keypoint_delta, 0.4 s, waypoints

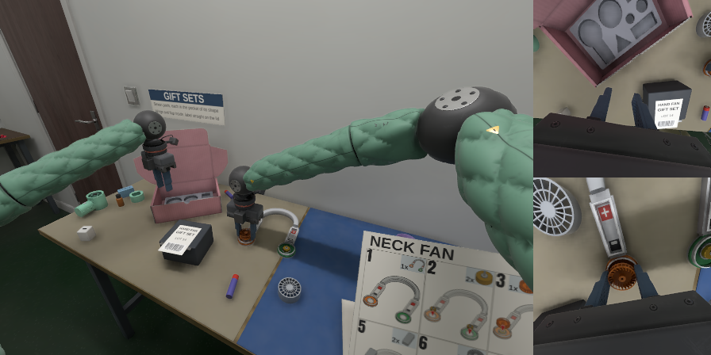R -69 524 593, 0 100 0, 92 0 -38, 42. L -350 380 673, 0 100 0, 84 0 -54, 36. Base. Camera 550, 0 46 89, 100 0 0

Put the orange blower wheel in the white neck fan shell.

R500513500506501498496501502 L500500501500500499500500500 B500500500
